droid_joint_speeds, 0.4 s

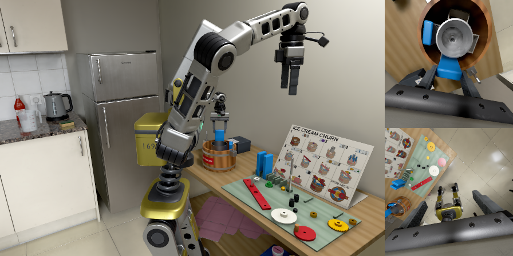R joints 158 11 -130 65 -25 106 -141, 391 -100 575, 0 0 -100, 0 -100 0, 110. L joints 82 122 -89 99 -87 83 -114, 165 615 196, 0 0 -100, -100 1 0, 55. Torso joints 464. Base. Camera 204 -955 712, -13 95 -30, 99 12 -2

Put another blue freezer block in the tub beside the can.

[0.00, 0.00, 0.00, 0.00, 0.00, 0.00, 0.00, 0.00, -0.02, -0.06, -0.29, -0.04, -0.03, -0.30, 0.00, 0.59, 0.000, 0.000, 0.000, 0.000]
